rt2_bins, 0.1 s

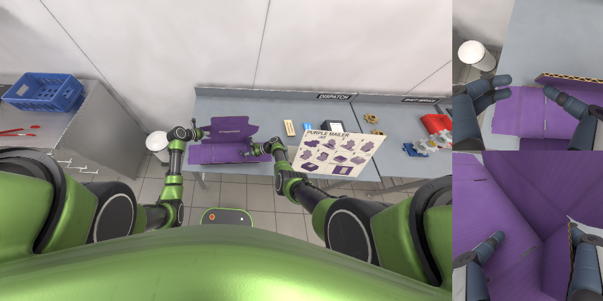R 595 -80 32, 54 67 -51, 84 -43 32, 75, tips 0 -47 145, 12 46 146, -12 46 147. L 595 206 151, 57 6 -82, 11 -99 0, 44, tips 0 31 129, 12 -30 130, -12 -31 131. Base. Camera 95 4 944, 44 3 -90, 7 -100 0

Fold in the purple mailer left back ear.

0 128 128 128 128 128 128 133 128 128 128 128 128 128 128 128 128 126 136 120 146 125 112 165 128 128 128 128 128 128 128 128 128 128 128 128
